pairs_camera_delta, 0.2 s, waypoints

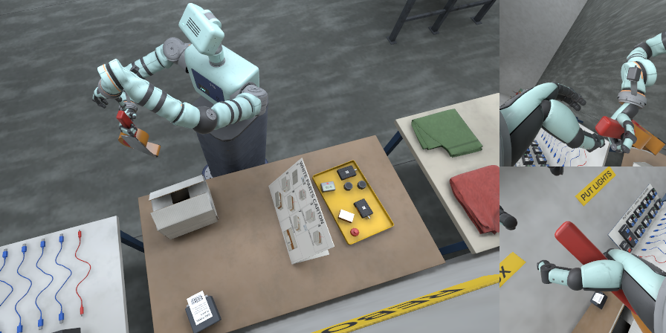R -403 -122 1059, 81 53 -26, -59 77 -25, 7, tips 70 13 84, 16 32 57, 4 32 56. L -449 -202 965, 2 43 90, 96 24 -13, 56, tips 13 -5 104, 18 -74 105, 3 -74 105. Base. Camera 1480, -2 -43 -90

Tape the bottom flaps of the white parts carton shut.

R: position x=+0 y=+0 z=+0 rotation rx=+0.3 ry=+0.1 rz=+0.2 grip=+2 thumb thumb_x=+0 thumb_y=+1 thumb_z=+0 index index_x=+0 index_y=+2 index_z=-4 middle middle_x=+0 middle_y=+3 middle_z=-5 | L: position x=+0 y=+0 z=+0 rotation rx=-0.2 ry=-0.4 rz=-0.5 grip=+1 thumb thumb_x=+0 thumb_y=+0 thumb_z=+0 index index_x=+0 index_y=+0 index_z=+0 middle middle_x=+0 middle_y=+0 middle_z=+0 | base forward=+17 left=-32 turn_left=+20.6
